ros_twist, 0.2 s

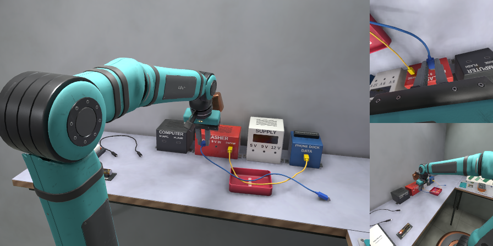R 579 26 97, 32 6 -94, -20 98 0, 16. Camera -344 -370 543, 83 42 -36, 45 -89 0

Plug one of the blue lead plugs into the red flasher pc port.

twist: {linear: {x: 0.072, y: 0.061, z: -0.096}, angular: {x: -0.01, y: -0.03, z: 0.06}}
gripper: {position: 0.000}
